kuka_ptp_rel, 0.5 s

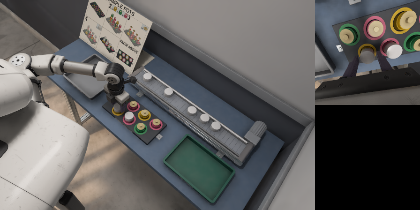R joints -59 93 82 135 83 94 121, 577 -51 54, 0 0 -100, -29 -96 0, 52. Torso joints 626. Base. Camera 39 -418 1004, 54 18 -82, 42 -91 8

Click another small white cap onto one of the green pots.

PTP_REL {A1 5.19, A2 4.30, A3 -5.98, A4 -10.60, A5 -6.12, A6 3.81, A7 4.03}
